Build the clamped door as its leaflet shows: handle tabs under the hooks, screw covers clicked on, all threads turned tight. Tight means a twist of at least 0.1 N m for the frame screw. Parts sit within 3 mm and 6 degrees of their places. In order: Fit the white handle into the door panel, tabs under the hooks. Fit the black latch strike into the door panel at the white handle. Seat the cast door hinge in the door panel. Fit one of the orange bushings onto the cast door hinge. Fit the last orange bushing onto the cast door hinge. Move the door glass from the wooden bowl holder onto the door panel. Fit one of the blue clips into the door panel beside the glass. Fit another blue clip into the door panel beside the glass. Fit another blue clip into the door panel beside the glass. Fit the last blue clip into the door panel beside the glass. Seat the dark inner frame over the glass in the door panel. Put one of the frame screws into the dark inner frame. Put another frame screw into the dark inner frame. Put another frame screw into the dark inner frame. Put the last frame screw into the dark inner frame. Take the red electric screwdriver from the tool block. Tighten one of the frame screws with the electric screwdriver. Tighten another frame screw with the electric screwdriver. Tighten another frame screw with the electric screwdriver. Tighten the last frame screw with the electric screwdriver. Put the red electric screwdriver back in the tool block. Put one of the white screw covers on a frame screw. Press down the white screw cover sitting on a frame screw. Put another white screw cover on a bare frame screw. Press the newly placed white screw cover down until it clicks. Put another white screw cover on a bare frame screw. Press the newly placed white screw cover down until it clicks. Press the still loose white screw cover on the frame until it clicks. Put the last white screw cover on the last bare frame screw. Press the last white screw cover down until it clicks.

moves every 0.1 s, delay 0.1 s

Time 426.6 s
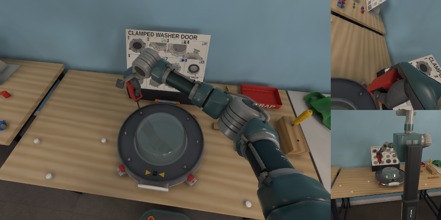C555 R462633368504600504428500570034t528522624i521573626m503571625r488565621l473588610e547590302

R500502499
R500506499
R500508499
R500508499
R500505499
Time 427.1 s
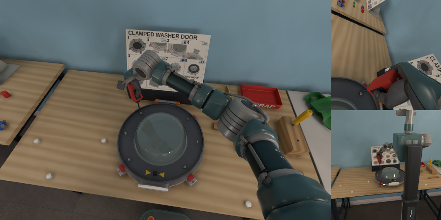C555 R463635368504600504428500570034t529522624i521573626m503571625r488565621l473588610e547591301

hold
R499499498
hold
hold
R500501498
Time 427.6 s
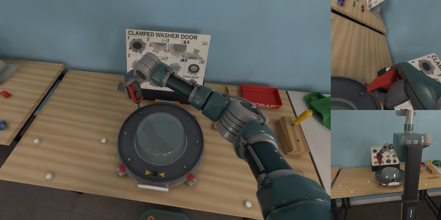C555 R463637368504600504428500570034t529522624i521573626m503571625r488565621l473588610e547592301

R499504498
R499505498500501500500
R500505499
R500506499
hold
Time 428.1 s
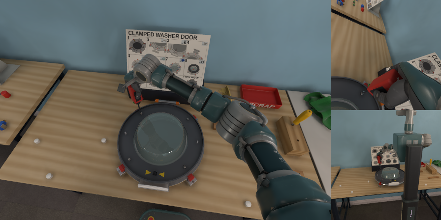C555 R463638368503600505429499570034t529523624i521573626m503570625r488565621l473588610e546593301

hold
R501506499500501499500
R501506498
hold
R501506498499501499500t496527492
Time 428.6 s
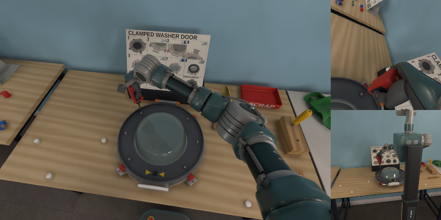C555 R462638368503600505429499571034t529523624i521573626m503570625r488565621l473588610e546593301

hold
hold
hold
hold
R501506497500501499500
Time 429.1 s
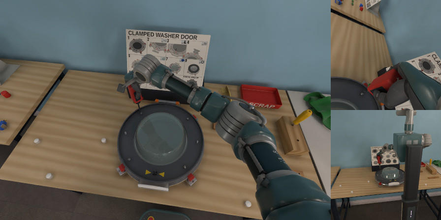C555 R462638368503600505430499571034t529523624i521573626m503570625r488565621l473588610e546593301

hold
R501505498499501499500
hold
R500506499
hold
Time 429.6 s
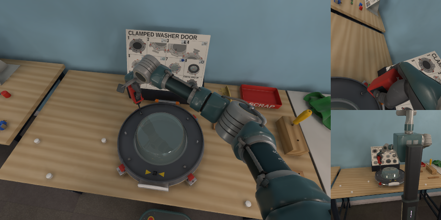C555 R463638368504600504431499572034t529523623i521573626m503570625r488565621l473588610e546593301

R501506498500501499500
hold
hold
hold
R500506498499501500500t495527492i499479494
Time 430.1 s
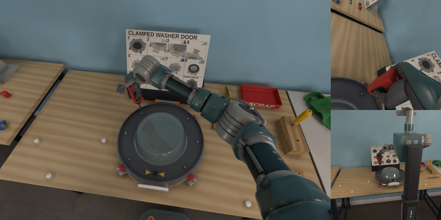C555 R463639368504600505431499572034t529523623i521573626m503570625r488565621l473588610e546593301

hold
R500506499500501499500
hold
hold
hold
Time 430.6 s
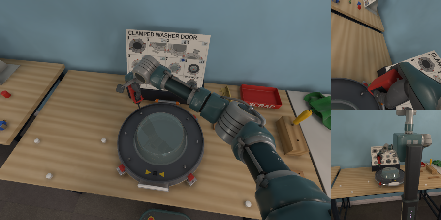C555 R462639368503600505432499573033t529523624i520573625m503570625r488565621l473588610e546593301

hold
R501505498500501500500
hold
R501506499500501499500
R500506499500501499500
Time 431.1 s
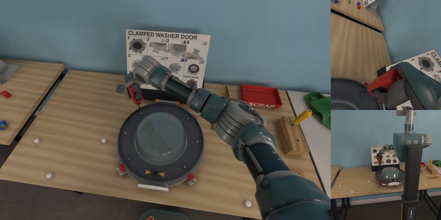C555 R463639368503600504432499574033t529523624i520573625m503570625r488565621l473588610e546593301

hold
hold
hold
R501506498499501499500t494527492
hold
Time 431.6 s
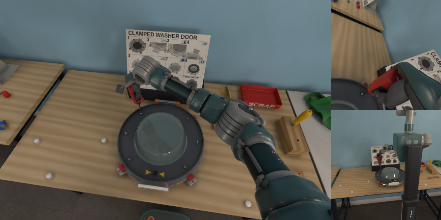C555 R462639368504600505433499574033t529523624i520573625m503570625r488565621l473588610e546593301

hold
R501506499500501500500
hold
hold
R501506498500501499500
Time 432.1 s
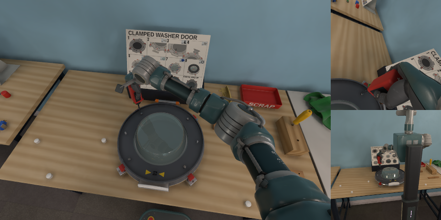C555 R462639368503600504434499575034t528523624i520573625m503571625r488565621l473588610e545594301

hold
hold
R500503498
R500504498
R500505498500501499500
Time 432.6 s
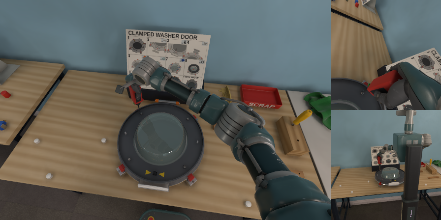C555 R463640368504600504434499575034t527522624i520573625m503571625r488565621l473588610e546594300

hold
R499501499
R500502499t497528492
R500503499501501500500
R500504499
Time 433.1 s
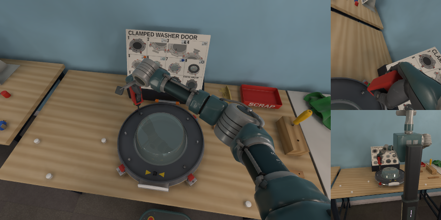C555 R463641368504600504435500576034t527522624i520573625m503571625r488565621l473588610e545594300

R500505499
hold
hold
R500505499499501499500
hold
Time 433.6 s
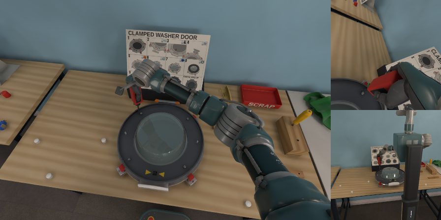C555 R463641368503600504436499576034t527522624i520572625m503571625r488565621l473588610e545595300

R500505498500501499500
R501505498t498528492i500480495
R501506498
hold
R500505498499501499500
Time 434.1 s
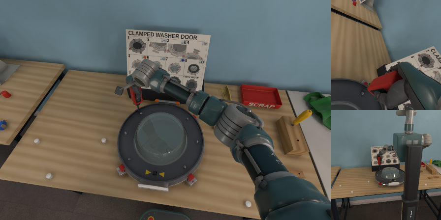C555 R463641369504600505436499577034t527522624i520572625m503571625r488565621l473588610e545595300

hold
hold
R501506498
hold
R501506498499501499500
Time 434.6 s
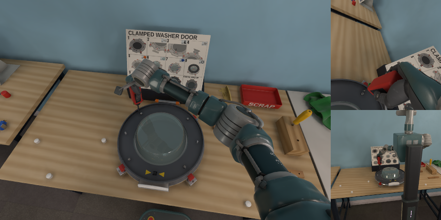C555 R462641368503600504437499578034t528522624i520572625m503570625r488565621l473588610e545595300

hold
hold
hold
hold
hold
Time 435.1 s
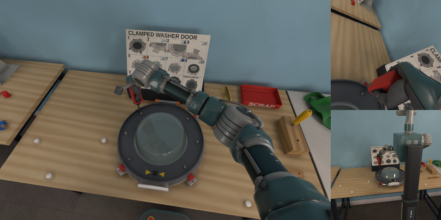C555 R462641369503600505438498578034t528522624i520572625m503570625r488565621l473588610e545595300

hold
hold
hold
hold
hold
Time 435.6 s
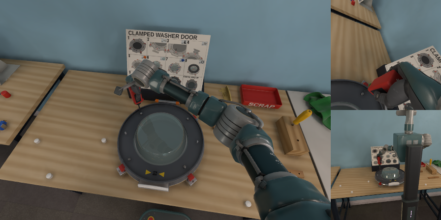C555 R462641369503600505438498578034t528522624i520572625m503570624r488565621l473588610e545595300

R501505498
hold
Rt498529491m500493499
hold
hold
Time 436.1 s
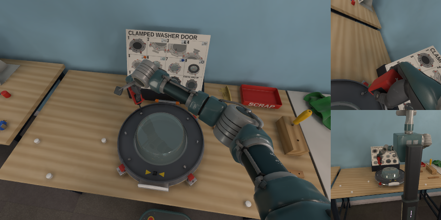C555 R463641369503600505438499578034t528522624i520572625m503570624r488565621l473588610e545595300

hold
hold
hold
hold
hold
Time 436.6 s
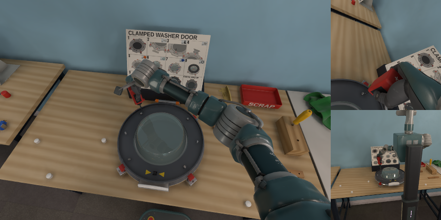C555 R463641368504600504438499578034t528522624i520572625m502570625r488565621l473588610e545595300

hold
hold
hold
hold
Rt496527492m501494499
